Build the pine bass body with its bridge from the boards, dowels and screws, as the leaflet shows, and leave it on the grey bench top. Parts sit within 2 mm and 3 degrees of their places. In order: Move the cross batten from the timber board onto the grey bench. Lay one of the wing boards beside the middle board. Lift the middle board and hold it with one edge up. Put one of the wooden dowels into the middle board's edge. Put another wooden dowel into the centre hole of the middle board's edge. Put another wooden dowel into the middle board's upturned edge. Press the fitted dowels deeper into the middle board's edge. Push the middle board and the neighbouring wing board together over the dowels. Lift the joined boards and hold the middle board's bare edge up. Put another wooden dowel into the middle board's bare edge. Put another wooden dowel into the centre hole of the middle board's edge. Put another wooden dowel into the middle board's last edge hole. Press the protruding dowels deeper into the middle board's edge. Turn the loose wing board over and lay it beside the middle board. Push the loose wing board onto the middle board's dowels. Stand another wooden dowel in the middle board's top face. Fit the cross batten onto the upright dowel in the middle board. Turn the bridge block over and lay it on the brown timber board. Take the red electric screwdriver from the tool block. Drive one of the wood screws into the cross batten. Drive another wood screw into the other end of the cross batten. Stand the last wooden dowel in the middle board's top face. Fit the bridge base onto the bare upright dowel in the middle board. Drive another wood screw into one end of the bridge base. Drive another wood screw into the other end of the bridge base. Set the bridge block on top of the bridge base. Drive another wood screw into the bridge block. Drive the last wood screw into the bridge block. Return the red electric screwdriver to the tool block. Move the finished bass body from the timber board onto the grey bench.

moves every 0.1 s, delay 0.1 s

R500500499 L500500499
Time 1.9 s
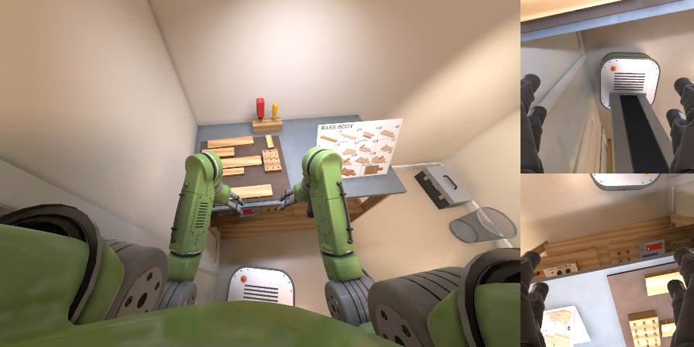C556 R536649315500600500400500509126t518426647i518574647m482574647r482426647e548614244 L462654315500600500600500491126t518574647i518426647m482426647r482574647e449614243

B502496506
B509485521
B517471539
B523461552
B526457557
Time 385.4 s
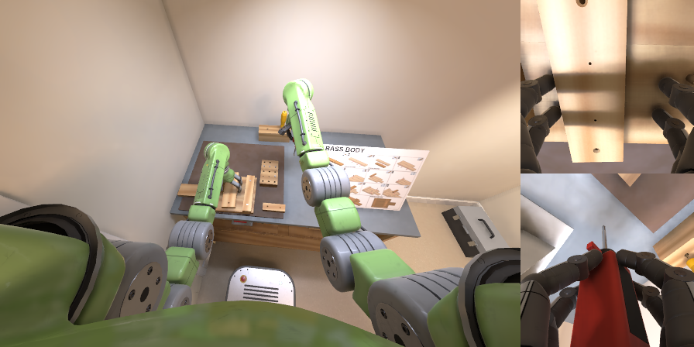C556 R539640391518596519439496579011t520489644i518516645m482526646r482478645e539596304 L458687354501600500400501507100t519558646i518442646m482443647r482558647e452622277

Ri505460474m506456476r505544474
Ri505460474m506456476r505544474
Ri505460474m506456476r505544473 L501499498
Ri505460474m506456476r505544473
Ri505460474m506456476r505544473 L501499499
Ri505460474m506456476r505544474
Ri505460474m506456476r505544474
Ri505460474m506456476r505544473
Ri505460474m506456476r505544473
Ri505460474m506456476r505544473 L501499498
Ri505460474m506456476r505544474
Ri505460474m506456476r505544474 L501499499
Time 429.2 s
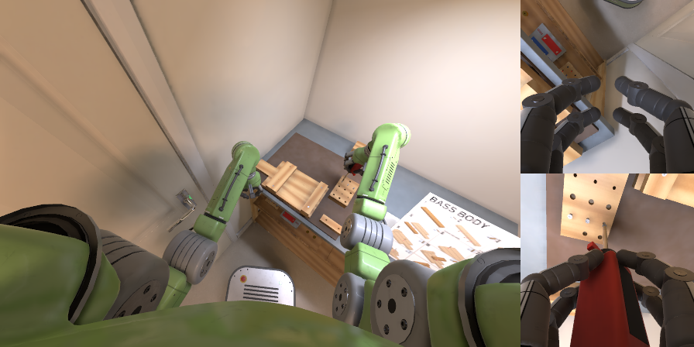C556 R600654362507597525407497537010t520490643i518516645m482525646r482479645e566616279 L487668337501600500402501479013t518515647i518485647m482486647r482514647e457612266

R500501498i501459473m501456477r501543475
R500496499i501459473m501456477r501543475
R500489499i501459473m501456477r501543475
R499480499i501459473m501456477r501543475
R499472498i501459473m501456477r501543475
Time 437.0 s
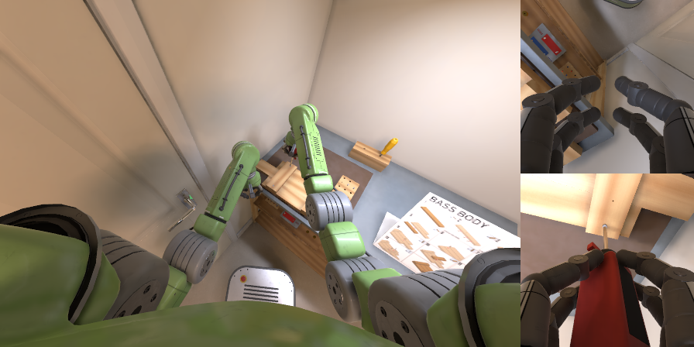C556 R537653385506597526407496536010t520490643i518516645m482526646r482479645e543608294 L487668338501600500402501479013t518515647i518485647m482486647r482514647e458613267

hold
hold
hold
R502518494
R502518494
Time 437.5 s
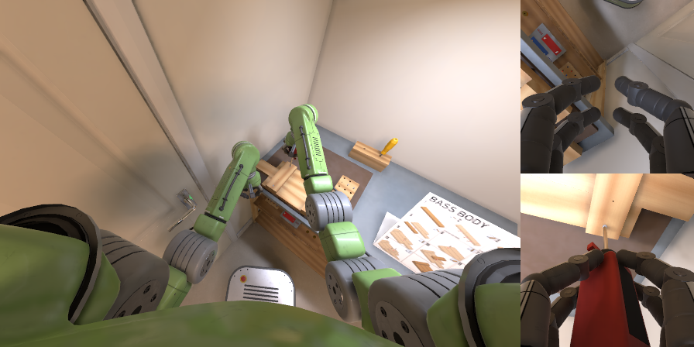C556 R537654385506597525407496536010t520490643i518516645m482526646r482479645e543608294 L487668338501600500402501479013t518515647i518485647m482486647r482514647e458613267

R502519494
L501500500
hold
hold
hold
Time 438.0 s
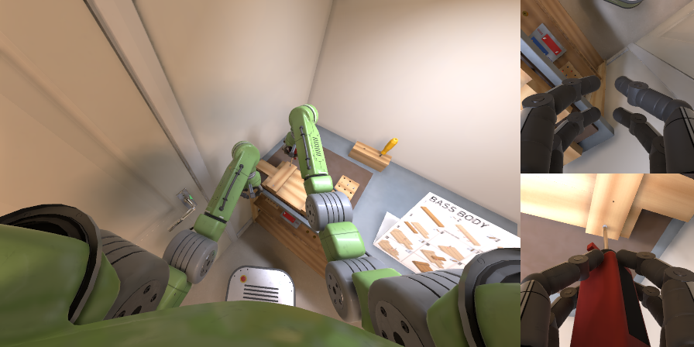C556 R537654385506596526406496535010t520490643i518516645m482526645r482479645e543609294 L487668338501600500402501479013t518515647i518485647m482486647r482514647e458613267

hold
hold
hold
hold
hold
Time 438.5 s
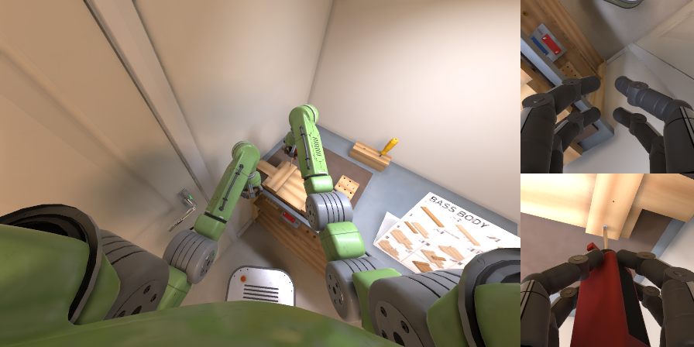C556 R537654385506597526406496535010t520490643i518516645m482526645r482479645e543609294 L487668338501600500402501479013t518515647i518485647m482486647r482514647e458613267

hold
hold
R501520494
hold
hold
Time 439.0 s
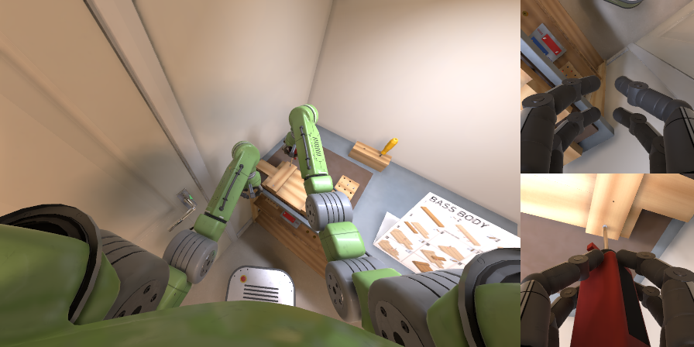C556 R537654385506596526406496535010t520490643i518516645m482526645r482479645e543609294 L487668338501600500402501479013t518515647i518485647m482486647r482514647e458613267

R502519495
hold
hold
hold
hold
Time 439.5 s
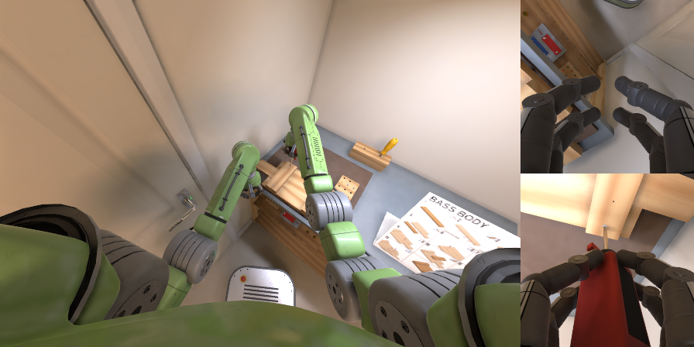C556 R537654385506597525406496535010t520490643i518516645m482526645r482479645e543608294 L487668338501600500402501479013t518515647i518485647m482486647r482514647e458613267

hold
R501515496496503500500 Lt500502500i500498500m500498500r500502500
R501510497497502500500 Lt500507500i500493500m500492500r500508500
R501505499498502500500 Lt500513500i500487500m500487500r500513500
R501500501 Lt500515500i500485500m500485500r500515500
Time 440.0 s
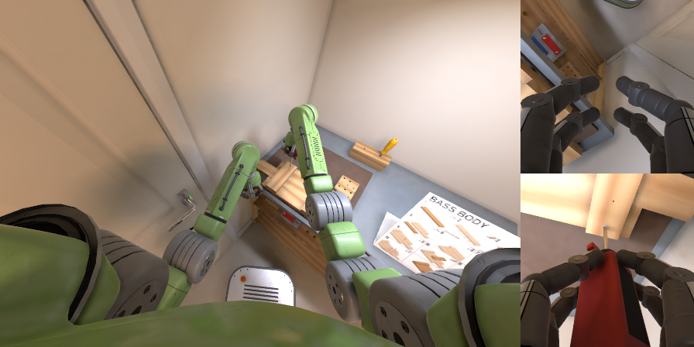C556 R537654385506596526407497535010t520490643i518516645m482525646r482479645e543608294 L487668338501600500402501479018t518517647i518483647m482484647r482516647e458612267

R501493500 Lt500510500
R501487499
R500482498500501500500
R499481498
R500484498
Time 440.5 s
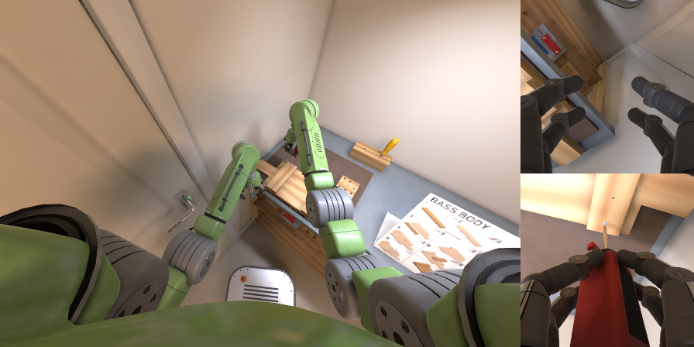C556 R537650384506597524407497537010t520490643i518516645m482525646r482479645e542606294 L487668337501600500402501479047t518531647i518469647m482469647r482531647e457612265

R500490498
R500495499
hold
hold
hold
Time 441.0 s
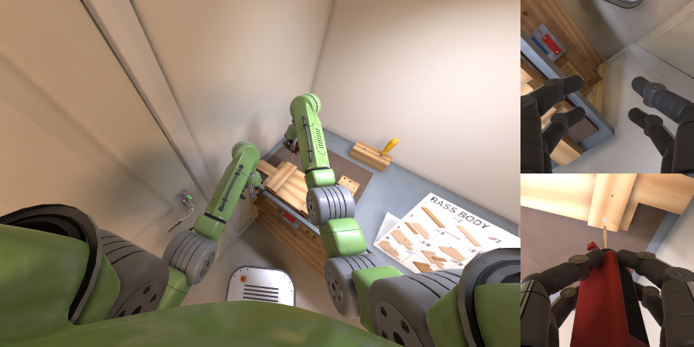C556 R537646384506597524407497537010t520490643i518516645m482525646r482479645e542604295 L487668337501600500402501479047t518531647i518469647m482469647r482531647e457612266

B500500499
B499499491
B496498477
B493497460
B491496446
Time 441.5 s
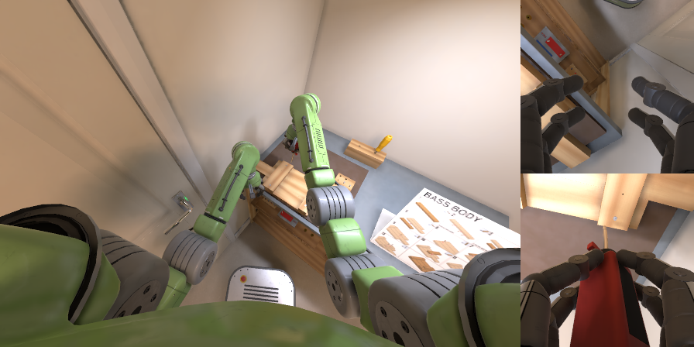C556 R537646384507597523407497537010t520490643i518516645m482525646r482479645e542604295 L487668337501600499402501479047t518531647i518469647m482469647r482531647e457612265

B489495437
B488495432
B488495431
B489496435
B490496443
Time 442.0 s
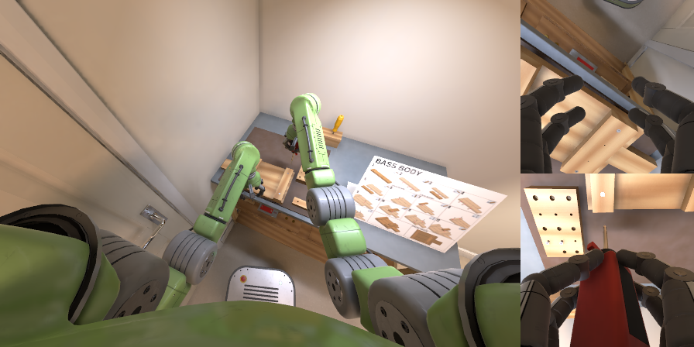C556 R537646384506597524407497537010t520490643i518516645m482525646r482479645e539604296 L487668337501600500402501479047t518531647i518469647m482469647r482531647e455612265

B492497455
B495498471
B498499488
hold
hold
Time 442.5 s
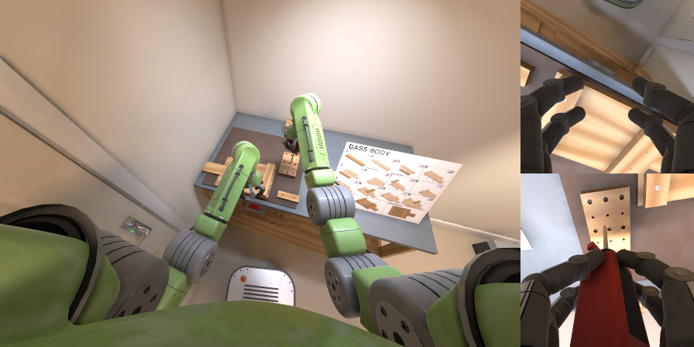C556 R537646385506597524407497537010t520490643i518516645m482525646r482479645e542604295 L487668337501600500402501479047t518531647i518469647m482469647r482531647e457612267

hold
hold
hold
R507496499500501500500 L511501499500492500500
R513495502500502500500 L522504501500483500500
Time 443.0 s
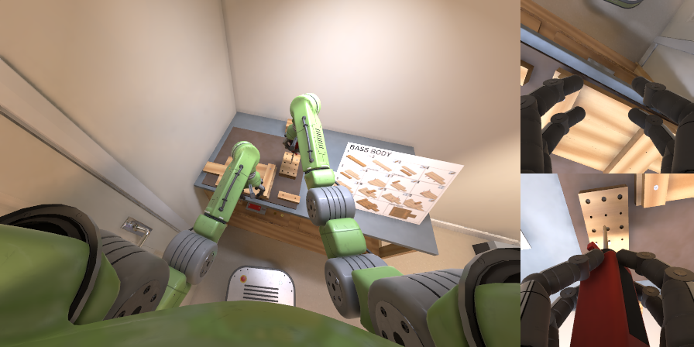C556 R537646384506597524407497537010t520490643i518516645m482525646r482479645e542604295 L487668337501600500403501478047t518531647i518469647m482469647r482531647e457612266

R519495504500504500500 L533507504500475500500
R524494505500505500500 L540509505500469500500
R526493506500505500500 L543508505500466500500
R526492505501505500500 L544508504501465500500
R525493504501505500500 L545508504501465500500
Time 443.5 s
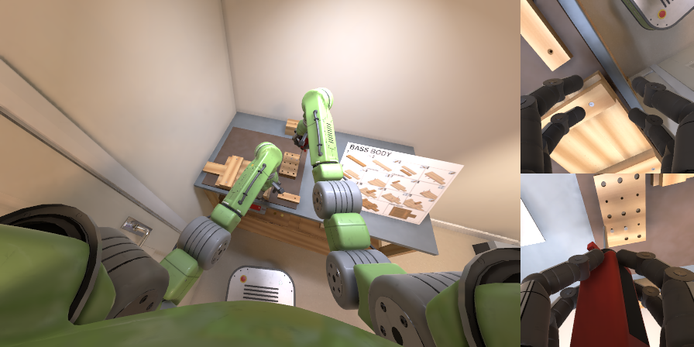C556 R549643387508597523410497544010t520490643i518516645m482525646r482479645e546601297 L506672340500600499427500432047t518531647i518469647m482469647r482531647e465610273

R524492504500505500500 L544509503501466500500
R522492504500504499500 L541509504501471499500
R519493504500504499500 L538510504501478499500
R515495503 L530510503501487499500
R510495502501502500500 L521509501
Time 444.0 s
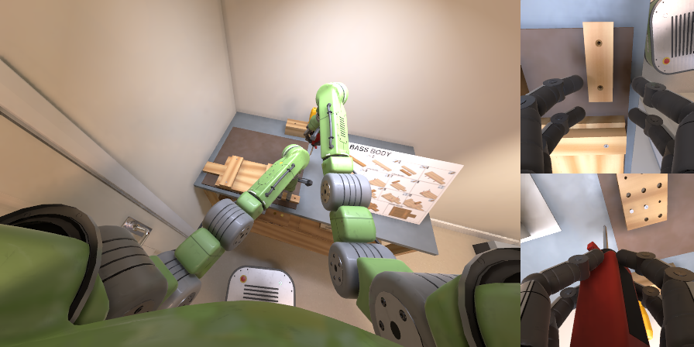C556 R561640390510597522414497551010t520490643i518516645m482525646r482479645e551598301 L528678343499600500470500405047t518531647i518469647m482469647r482531647e478606283

L510505500
R500497498 L503500499
hold
hold
hold
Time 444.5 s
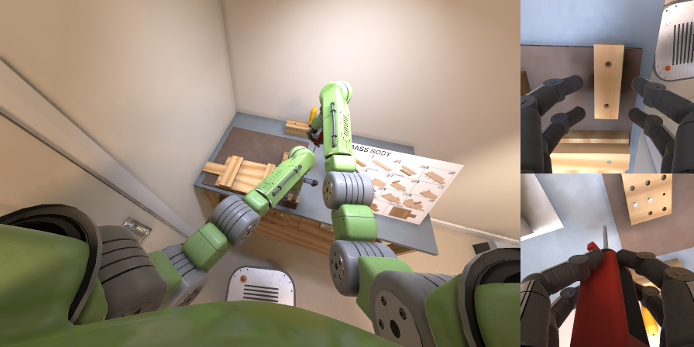C556 R563640391510597523415497552010t520490643i518516645m482525646r482479645e552597301 L533680343500600500472500404047t518531647i518469647m482469647r482531647e482606285

hold
L498500499
R498498498
L498499499
Le501507503
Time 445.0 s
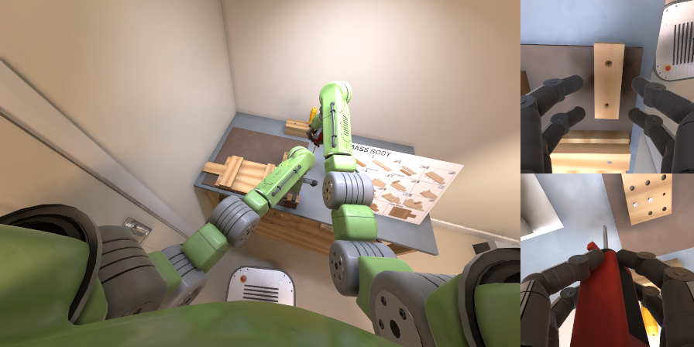C556 R562640391510597522415497552010t520490643i518516645m482525646r482479645e552597301 L532680343500600500472500404047t518531647i518469647m482469647r482531647e482606285

Le501507503
R499498499
L499502499
L498507499
L498512499499501500500
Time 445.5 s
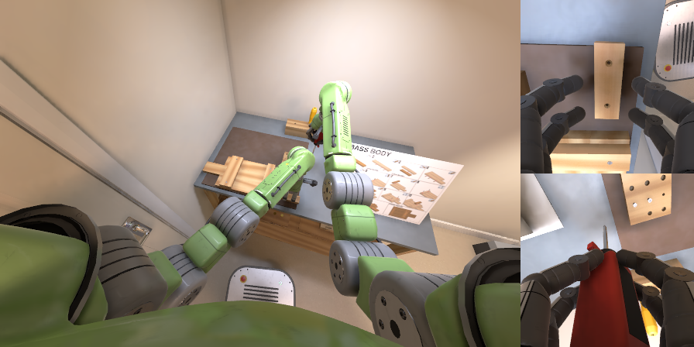C556 R562640391510597523415497552010t520490643i518516645m482525646r482479645e552597301 L532681343500600500472500404047t518531647i518469647m482469647r482531647e482608285

L498515499
L498516498
L499515498
L499512499
L499510499
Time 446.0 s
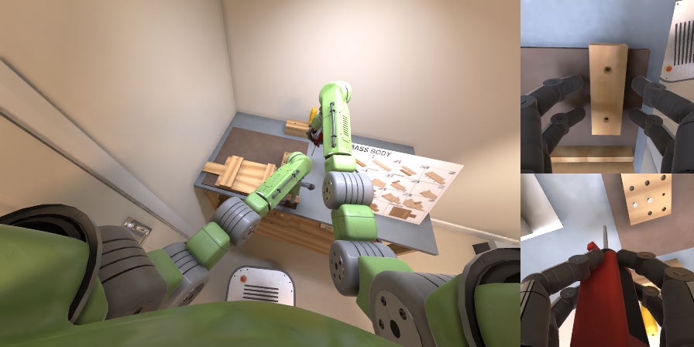C556 R562640391510597523415497552010t520490643i518516645m482525646r482479645e552597301 L532689343500600499471499404047t518531647i518469647m482469647r482531647e482610286

L499506499
hold
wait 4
L499499498
hold
hold
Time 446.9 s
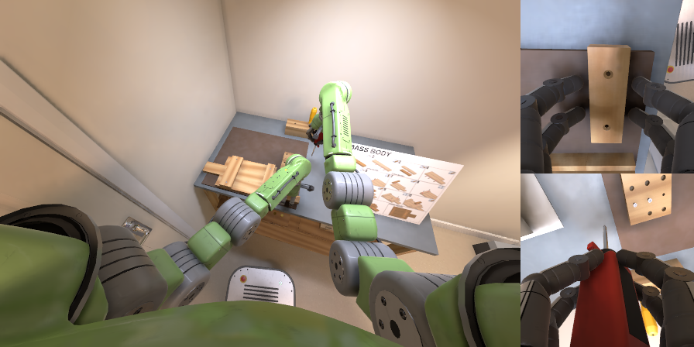C556 R562640391510597523415497552010t520490643i518516645m482525646r482479645e552597301 L532691343500600499471499404047t518531647i518469647m482469647r482531647e483611286

Rt498523486i501459473m501456476r501543474
hold
Lt500497500i500503500m500503500r500497500
Lt500491500i500509500m500509500r500491500
Lt500487500i500512500m500512500r500488500
Lt500496499i500506499m500506499r500494499
Lt500486495i500521493m500520493r500480493
Lt500474488i500537482m500536482r500464482
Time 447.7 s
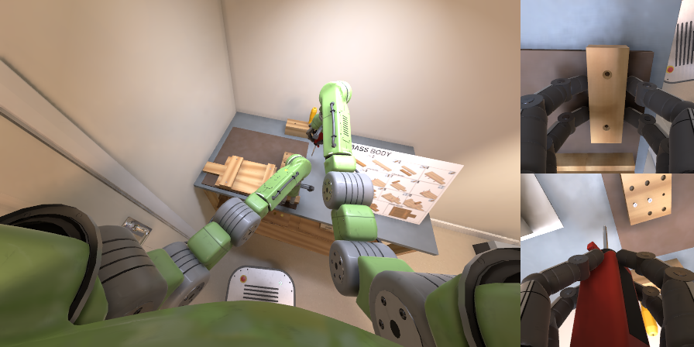C556 R562640391510597523415497552010t520490643i518516645m482525646r482479645e552597301 L532691343500600499471499404032t518524647i518476647m482476647r482524647e483611286

Lt500467483i500545474m500545474r500456474
Li500544474m500544474
hold
hold
L499486499r500458476
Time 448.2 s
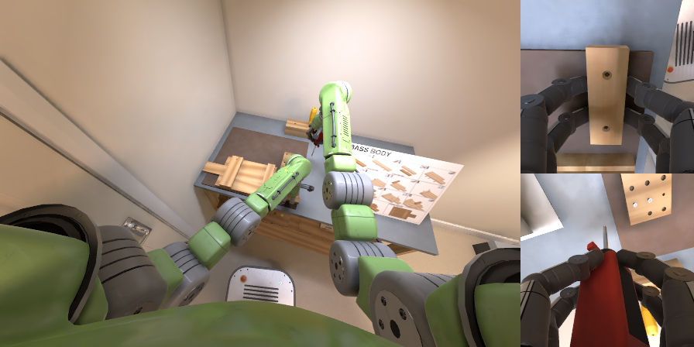C556 R562640391510597523415497552010t520490643i518516645m482525646r482479645e552597301 L532691343500600499471499404028t518521646i518477646m482478646r482522645e483611286

L498472499501499500500
L493460501501496500500
L486458503500491500500
L476470509499484500500
L466488514499478500500
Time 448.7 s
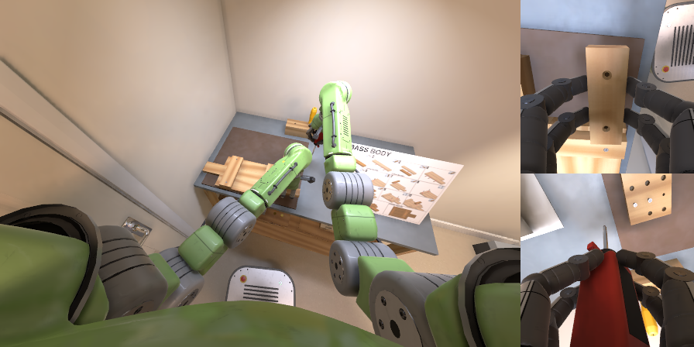C556 R562640391510597522415497552010t520490643i518516645m482525646r482479645e552597301 L528675345500600501480501402028t518521646i518477646m482478646r482522646e480606284

L462497516499475500500
L462498516500474500500
L462498515500474501500
L462498515500475501500
L462497515500475500500
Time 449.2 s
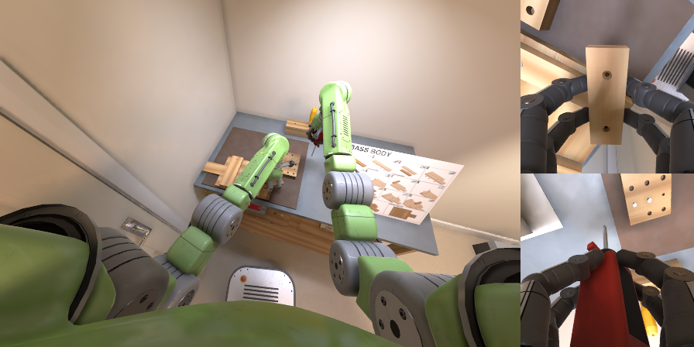C556 R563640391510597522415497552010t520490643i518516645m482525646r482479645e552597301 L509673353500600500527500404028t518521646i518477646m482478646r482522645e472604285

R499498498i501459473m501456477r501543475 L462498515501475500500
Ri501459473m501456477r501543475 L462498515501475501500
Ri501459473m501456477r501543475 L463499515500475501500
Ri501459473m501456477r501543475 L463498516500475500500
Ri501459473m501456477r501543475 L463498516500475500500
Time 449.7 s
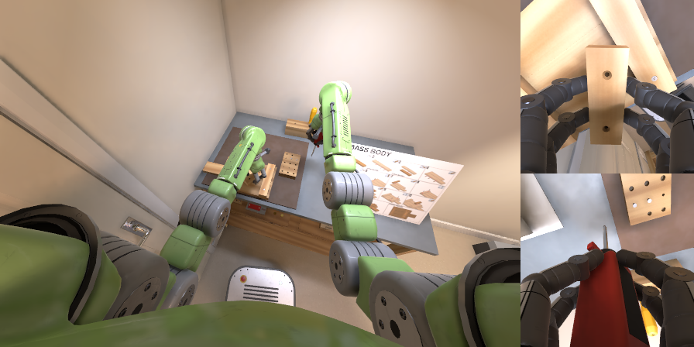C556 R562640391510597523415497552010t520490643i518516645m482525646r482479645e552597301 L489673362500600500567500426028t518521646i518477646m482478646r482522645e465603288

Ri501459473m501456477r501543475 L463498515500475501500
Ri501459473m501456477r501543475 L463499514501475501500
Ri501459473m501456477r501543475 L466501513501477500500
Ri501459473m501456477r501543475 L472503511501481500500
Ri501459473m501456477r501543475 L481508507500488501500
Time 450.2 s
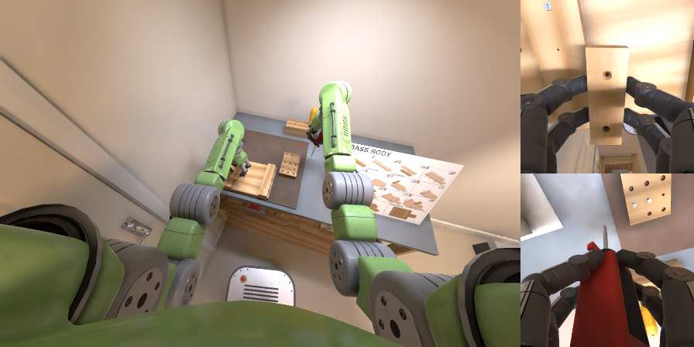C556 R563640391510597523415497552010t520490643i518516645m482525646r482479645e552597301 L470673370501600500593499463028t518521646i518477646m482478646r482522645e458601294

Ri501459473m501456477r501543475 L490513503500494501500
Ri501459473m501456477r501543475 L497510500
Ri501459473m501456477r501543475 L500503499501499500500
Rt497523487i501459473m501456477r501543475 L500499498
Ri501459473m501456477r501543475
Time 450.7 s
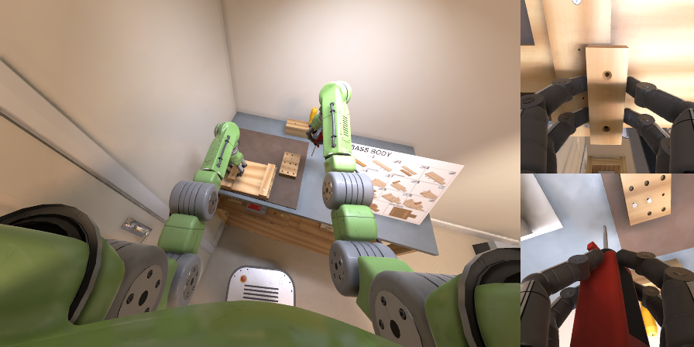C556 R563640391510597522415497552010t520490643i518516645m482525646r482479645e552597301 L466678372500600500596500472028t518521646i518477646m482478646r482522645e456602296

Ri501459473m501456477r501543475 L499499499
Ri501459473m501456477r501543475 L496500502
Ri501459473m501456477r501543475 L493502506500499500500
Ri501459472m501456476r501543474 L490503508
Ri501459472m501456476r501543474 L489503509501499500500
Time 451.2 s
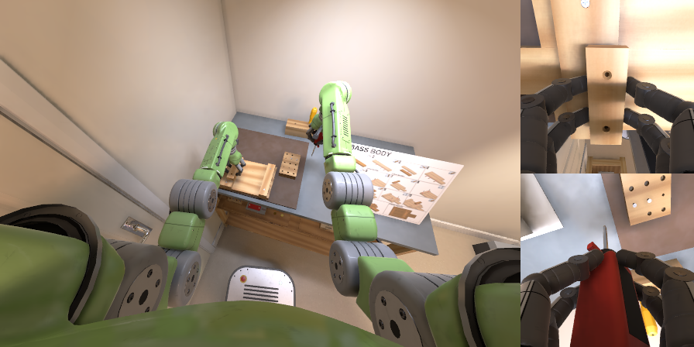C556 R563640391510597523415497552010t520490643i518516645m482525646r482479645e552597301 L464679374500600500596500472028t518521646i518477646m482478646r482522645e456602298

Ri501459473m501456477r501543475 L490503507
Ri501459473m501456477r501543475 L492504505
Ri501459473m501456477r501543475 L496503503
Rt498523486i501459472m501456476r501543474 L498502501t500470485i500544473
Ri501459472m501456476r501543474 L499501499
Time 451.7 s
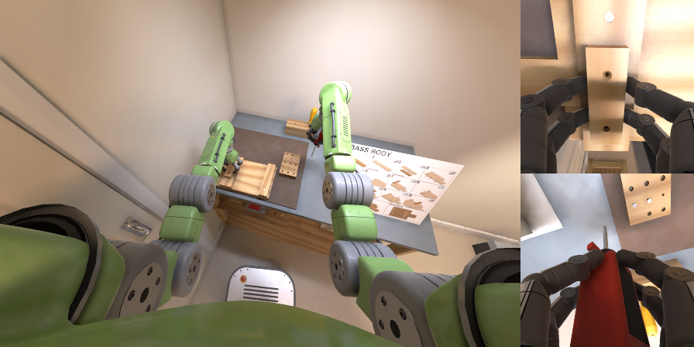C556 R563640391510597523415497552010t520490643i518516645m482525646r482479645e552597301 L460681378500600500596500473028t518521646i518477646m482478646r482522645e454602301

Ri501459473m501456477r501543475 L499501498
Ri501459473m501456477r501543475 Le500516501
Ri501459473m501456477r501543475 L500499499
Ri501459473m501456477r501543475
Ri501459473m501456477r501543475
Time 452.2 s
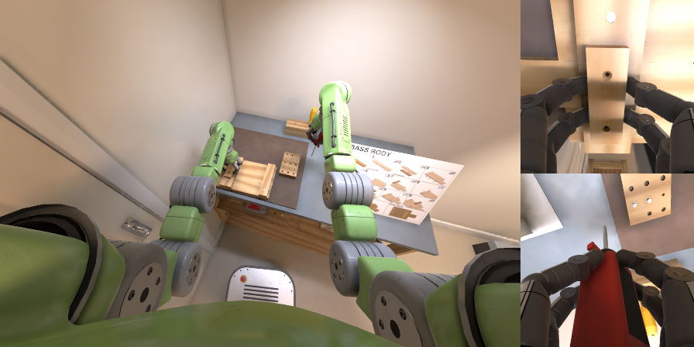C556 R563640391510597523415497552010t520490643i518516645m482525646r482479645e552597301 L460682378500600501596500473028t519521646i518477646m482478646r482522646e454603301

Ri501459473m501456477r501543475
Ri501459473m501456477r501543475 L500499498
Ri501459473m501456477r501543475 Lt500475489i500538480m500537481r500465483e500511502
Ri501459473m501456477r501543475 Lt500481493i500531486m500530487r500472489e501512502
Ri501459473m501456477r501543475 L500500498t500484494i500526489m500525490r500477491
Ri501459473m501456477r501543475 L500501498t500486495i500523491m500522492r500480493
Ri501459473m501456477r501543475 L500501498t500488496i500520492m500519493r500482494
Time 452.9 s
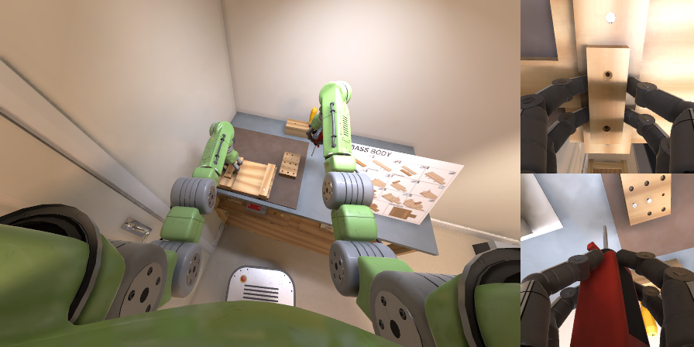C556 R563640391510597522415497552010t520490643i518516645m482525646r482479645e552597301 L460682378500600501596500473029t518522646i518477646m482478646r482522646e454605301

Ri501459473m501456477r501543475 L500501499t500489496i500518493m500517494r500484495
Ri501459473m501456477r501543475 Lt500490497i500516494m500516495r500485496
Ri501459473m501456477r501543475 L500501498i500515494m500515495r500486496
Ri501459473m501456477r501543475 Lt500491497i500515495m500514495r500487496
Ri501459473m501456477r501543475 Li500514495
Ri501459473m501456477r501543475 Lt500492498m500513496r500488497e500506503
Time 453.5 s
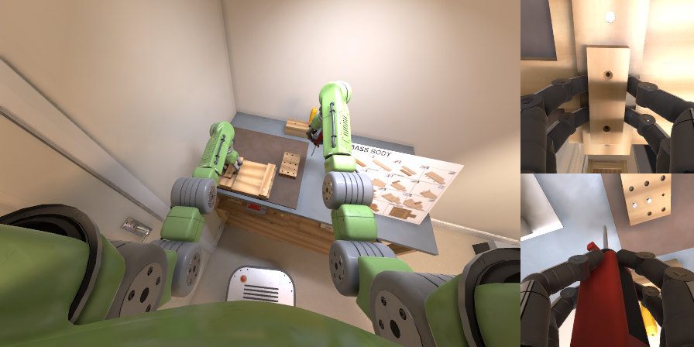C556 R563640391510597523415497552010t520490643i518516645m482525646r482479645e552597301 L460682378500600501596500473030t518523646i518477646m482477646r482523646e454605301

Ri501459473m501456477r501543475 Li500513496
Ri501459473m501456477r501543475 Le500504503
Ri501459473m501456477r501543475 Lm500512497r500488497
Ri501459473m501456477r501543475
Ri501459473m501456477r501543475
Ri501459473m501456477r501543475 L500500498
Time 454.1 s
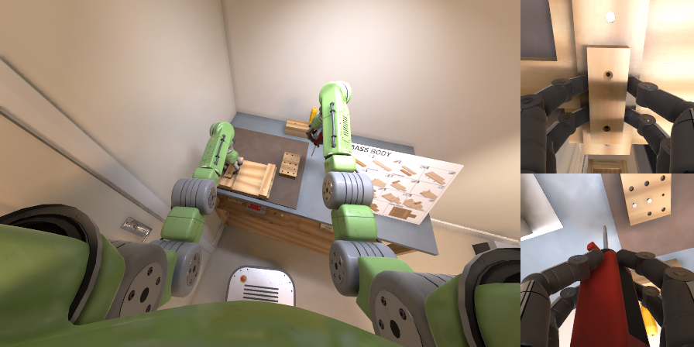C556 R563640391510597523415497552010t520490643i518516645m482525646r482479645e552597301 L460682378500600501596500473030t518523646i518477646m482477646r482523646e454606301

Ri501459473m501456477r501543475 L500499499
Ri501459473m501456477r501543475
Ri501459473m501456477r501543475 L500500499500499500500
Ri501459473m501456477r501543475 L500501498
Ri501459473m501456477r501543475
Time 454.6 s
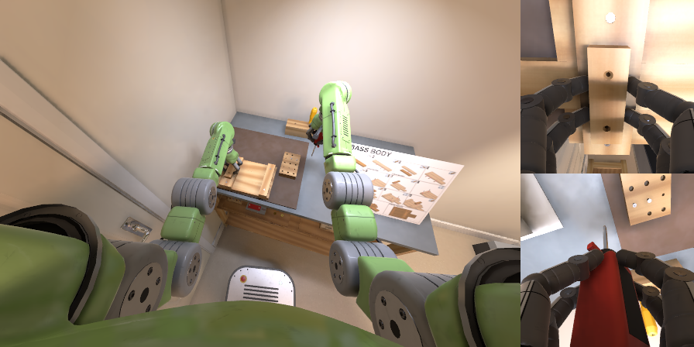C556 R563640391510597522415497552010t520490643i518516645m482525646r482479645e552597301 L460682378500600500596500473030t518523646i518477646m482477646r482523646e454606301

Ri501459473m501456477r501543475
Ri501459473m501456477r501543475
Ri501459473m501456477r501543475
Ri501459473m501456477r501543475
Ri501459473m501456477r501543475 Lt500496499i500506499m500506499r500494499
Ri501459473m501456477r501543475 Lt500500499i500501500m500501500r500499500
Ri501459473m501456477r501543475 Lt500501500i500499500m500499500r500501500
